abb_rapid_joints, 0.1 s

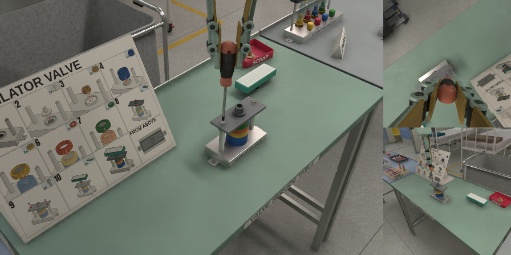R joints -31 45 65 0 70 -105, 840 491 296, 0 0 -100, 69 72 0, 31. Torso joints 156. Camera 379 1066 736, 53 -54 -66, -71 -70 0
MoveAbsJ [-31.2,44.9,65.1,0.1,70.2,-105.2], vmax, fine, tool0;
g_MoveTo 30.8;
Set_torso [156.5];

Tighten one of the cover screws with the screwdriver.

MoveAbsJ [-31.2,45.0,65.0,0.0,70.2,-126.6], vmax, fine, tool0;
g_MoveTo 0.0;
